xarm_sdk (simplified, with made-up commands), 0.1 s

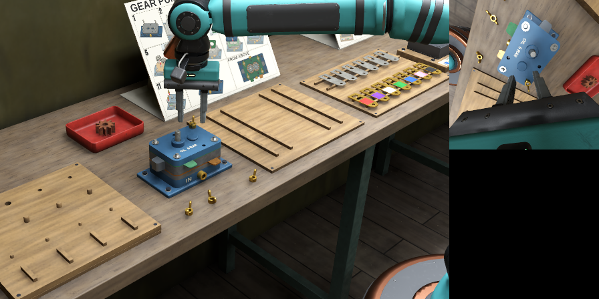R 697 -236 128, 0 0 -100, 96 -27 0, 36. Camera 937 951 795, -22 -82 -53, -97 24 3
arm.set_servo_cartesian([697.3, -236.0, 127.9, -179.9, 0.1, 74.2])
arm.set_gripper_position(278)

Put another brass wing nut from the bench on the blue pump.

arm.set_servo_cartesian([705.5, -203.3, 129.5, -179.9, 0.0, 108.2])
arm.set_gripper_position(254)
